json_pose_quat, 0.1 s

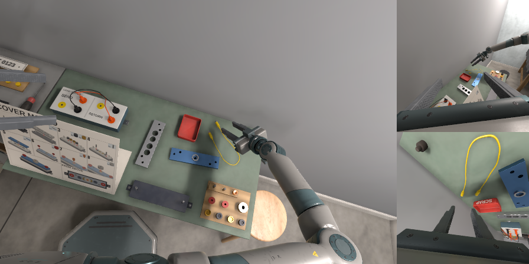R 576 -563 121, 65 34 -68, -53 84 -9, 50. L 479 21 451, 33 -85 -42, -90 -41 13, 128. Base. Camera 183 -261 983, 38 -17 -91, -2 -98 18
{"right": {"position": [0.576, -0.563, 0.121], "rotation": [0.393, -0.272, 0.876, 0.070], "gripper": 0.050}, "left": {"position": [0.479, 0.021, 0.451], "rotation": [0.335, 0.727, -0.427, 0.421], "gripper": 0.128}, "base": [0.000, 0.000, 0.000]}

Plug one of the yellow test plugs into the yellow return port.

{"right": {"position": [0.583, -0.570, 0.095], "rotation": [0.390, -0.214, 0.891, 0.087]}, "left": {"position": [0.480, 0.021, 0.451]}}
